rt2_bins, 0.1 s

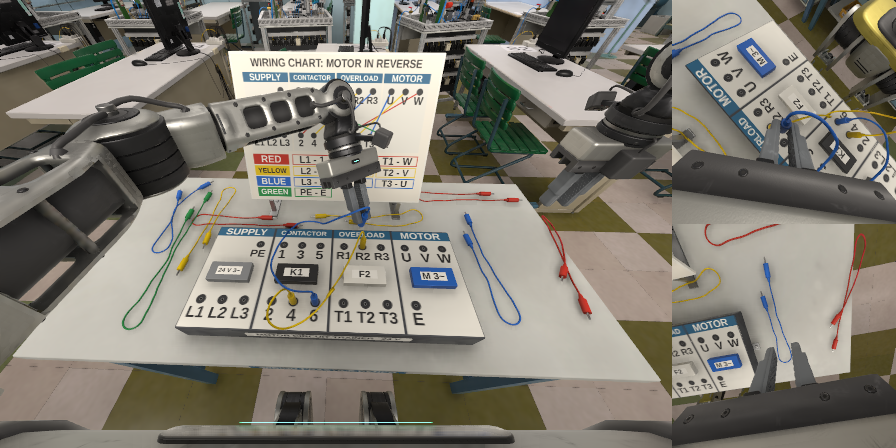R 411 -398 216, 0 0 -100, 1 -100 0, 21. L 420 -50 160, -50 -26 -82, -57 81 9, 12. Base. Head 0 50. Camera 117 0 495, 64 0 -77, 0 -100 0

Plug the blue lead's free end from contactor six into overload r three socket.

0 128 128 128 128 128 128 205 128 117 119 120 132 127 247 128 128 128 128 128
